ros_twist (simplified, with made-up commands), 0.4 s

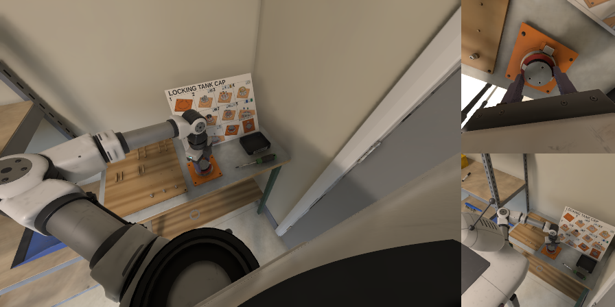R 650 -85 856, 1 1 -100, 65 -76 0, 60. Base. Camera 240 -32 1389, 59 -27 -76, -41 -91 0

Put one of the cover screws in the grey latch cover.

twist: {linear: {x: -0.017, y: 0.059, z: 0.044}, angular: {x: 0.00, y: 0.00, z: -0.06}}
gripper: {position: 0.060}
cmd_vel: {linear: {x: 0.000, y: 0.000}, angular: {z: 0.000}}
